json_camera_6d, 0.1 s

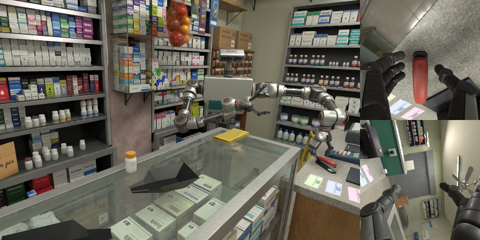R 496 -92 1282, 84 2 -55, -12 -97 -22, 76, tips 0 -48 145, 23 103 129, 0 46 147, -23 103 129. L 863 209 1387, -4 98 22, 100 4 0, 57, tips 0 38 145, 23 -37 146, 0 -37 146, -23 -37 147. Base. Camera 1465, 3 -96 -27
{"right": {"position": [0.496, -0.092, 1.282], "rotation": [0.534, -0.254, 0.807, -0.124, -0.967, -0.222], "gripper": 0.076, "thumb": [0.000, -0.048, 0.145], "index": [0.023, 0.103, 0.129], "middle": [0.000, 0.046, 0.147], "ring": [-0.023, 0.103, 0.129]}, "left": {"position": [0.863, 0.209, 1.387], "rotation": [0.014, -0.215, 0.976, 0.999, 0.044, -0.004], "gripper": 0.057, "thumb": [0.000, 0.038, 0.145], "index": [0.023, -0.037, 0.146], "middle": [0.000, -0.037, 0.146], "ring": [-0.023, -0.037, 0.147]}, "base": [0.000, 0.000, 0.000]}

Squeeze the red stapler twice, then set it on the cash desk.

{"right": {"position": [0.496, -0.092, 1.283], "rotation": [0.534, -0.254, 0.806, -0.124, -0.967, -0.222], "gripper": 0.076, "thumb": [0.000, -0.048, 0.145], "index": [0.023, 0.103, 0.129], "middle": [0.000, 0.046, 0.146], "ring": [-0.023, 0.102, 0.129]}, "left": {"position": [0.859, 0.164, 1.380], "rotation": [0.014, -0.218, 0.976, 0.999, 0.043, -0.005], "gripper": 0.060, "thumb": [0.000, 0.039, 0.145], "index": [0.023, -0.038, 0.146], "middle": [0.000, -0.038, 0.146], "ring": [-0.023, -0.038, 0.147]}, "base": [0.000, 0.000, 0.000]}
